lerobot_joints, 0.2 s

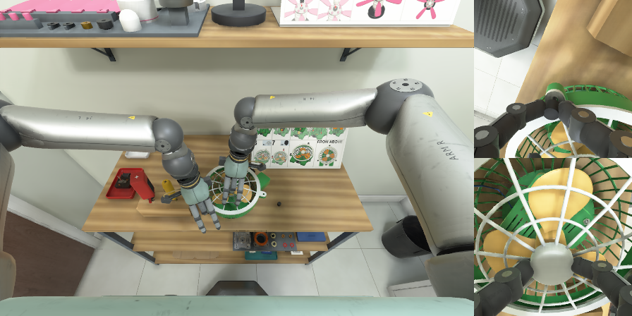R joints 93 14 -105 94 -66 5 -9, 492 20 122, -4 16 -99, -100 1 4, 32, tips 0 -26 144, 23 78 145, 0 23 146, -23 78 145. L joints 93 37 -107 122 -68 -3 14, 404 111 119, -3 -14 -99, 93 35 -8, 7, tips 0 12 144, 23 -79 144, 0 -13 146, -23 -88 140. Torso joints 777. Base. Head 0 50. Camera 130 0 699, 64 0 -77, 0 -100 0
{"right_j1.pos": 92.7, "right_j2.pos": 14.1, "right_j3.pos": -105.1, "right_j4.pos": 94.3, "right_j5.pos": -66.5, "right_j6.pos": 5.0, "right_j7.pos": -8.7, "right_grip.pos": 25, "right_thumb_x.pos": 0.0, "right_thumb_y.pos": -26.3, "right_thumb_z.pos": 144.0, "right_index_x.pos": 23.0, "right_index_y.pos": 77.6, "right_index_z.pos": 144.9, "right_middle_x.pos": 0.0, "right_middle_y.pos": 23.5, "right_middle_z.pos": 145.9, "right_ring_x.pos": -23.0, "right_ring_y.pos": 77.9, "right_ring_z.pos": 145.2, "left_j1.pos": 93.0, "left_j2.pos": 37.2, "left_j3.pos": -106.9, "left_j4.pos": 122.4, "left_j5.pos": -68.4, "left_j6.pos": -3.2, "left_j7.pos": 14.3, "left_grip.pos": 6, "left_thumb_x.pos": 0.0, "left_thumb_y.pos": 12.5, "left_thumb_z.pos": 143.8, "left_index_x.pos": 23.0, "left_index_y.pos": -78.8, "left_index_z.pos": 144.4, "left_middle_x.pos": 0.0, "left_middle_y.pos": -12.7, "left_middle_z.pos": 145.7, "left_ring_x.pos": -23.0, "left_ring_y.pos": -88.4, "left_ring_z.pos": 140.5, "t1.pos": 777.1, "forward.pos": 0.0, "left.pos": 0.0, "turn_left.pos": 0.0, "pan.pos": 0.1, "tilt.pos": 50.1}

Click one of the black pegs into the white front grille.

{"right_j1.pos": 91.9, "right_j2.pos": 13.4, "right_j3.pos": -105.9, "right_j4.pos": 93.3, "right_j5.pos": -66.2, "right_j6.pos": 4.5, "right_j7.pos": -9.2, "right_grip.pos": 14, "right_thumb_x.pos": 0.0, "right_thumb_y.pos": 5.7, "right_thumb_z.pos": 129.6, "right_index_x.pos": 23.0, "right_index_y.pos": 77.3, "right_index_z.pos": 145.1, "right_middle_x.pos": 0.0, "right_middle_y.pos": -23.1, "right_middle_z.pos": 119.1, "right_ring_x.pos": -23.0, "right_ring_y.pos": 78.5, "right_ring_z.pos": 144.5, "left_j1.pos": 92.6, "left_j2.pos": 37.2, "left_j3.pos": -107.1, "left_j4.pos": 121.9, "left_j5.pos": -68.1, "left_j6.pos": -3.4, "left_j7.pos": 13.7, "left_grip.pos": 0, "left_thumb_x.pos": 0.0, "left_thumb_y.pos": -16.1, "left_thumb_z.pos": 127.2, "left_index_x.pos": 23.0, "left_index_y.pos": -78.5, "left_index_z.pos": 144.0, "left_middle_x.pos": 0.0, "left_middle_y.pos": 29.8, "left_middle_z.pos": 115.0, "left_ring_x.pos": -23.0, "left_ring_y.pos": -89.5, "left_ring_z.pos": 139.4, "t1.pos": 776.1, "forward.pos": 0.0, "left.pos": 0.2, "turn_left.pos": 0.0, "pan.pos": 0.1, "tilt.pos": 50.0}
